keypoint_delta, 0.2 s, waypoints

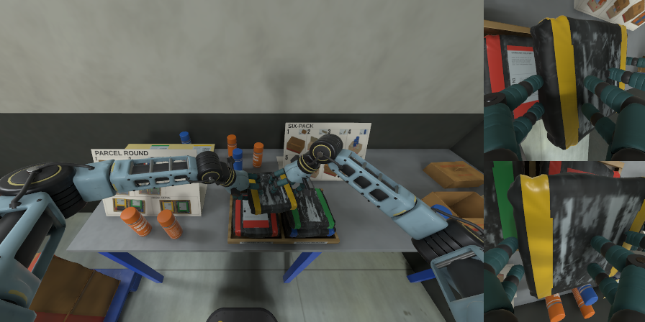R 146 479 361, -36 92 13, -92 -33 -19, 78, tips 19 -57 130, 19 37 132, -19 36 132, -19 -58 130. L 38 484 347, 57 79 23, 81 -59 0, 43, tips 19 29 131, 19 -31 132, -19 -31 131, -19 29 131. Base. Head 0 44. Camera 1529, 0 70 72, 100 0 0

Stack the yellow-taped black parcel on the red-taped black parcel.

R495501499492499499501499499t500508502i500509500m500509499r500511502 L506499500490507499519488500t500500500i500518497m500523494r500500500 B499512499
